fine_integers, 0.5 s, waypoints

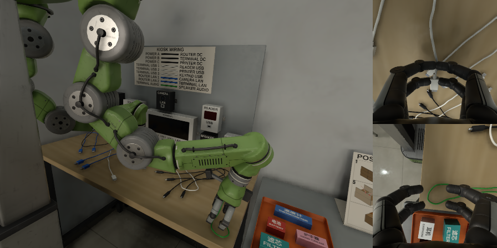R 221 -458 908, -3 29 -96, 99 14 1, 40, tips 18 -28 131, 18 28 131, -18 28 131, -18 -28 130. L 393 16 892, 0 -5 -100, 100 9 0, 0, tips 18 7 129, 18 -4 129, -18 -14 129, -18 14 129. Base. Camera -247 -581 1336, 85 46 -28, 49 -87 6
22053,-45754,90770,-19074,-21955,-2904,3969,1842,-2775,13078,1842,2794,13056,-1842,2843,13083,-1842,-2763,13047,39330,1562,89185,20919,22959,-498,0,1806,694,12889,1842,-438,12862,-1842,-1423,12921,-1842,1385,12939,0,0,0

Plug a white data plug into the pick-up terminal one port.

22054,-45758,90757,-19073,-21955,-2896,3999,1842,-2763,13066,1842,2837,13045,-1842,2849,13123,-1842,-2792,13057,46616,4300,89434,9519,29530,-129,0,1829,-1126,11409,1842,2239,10504,-1842,1490,10694,-1842,-1547,10682,13,0,-1
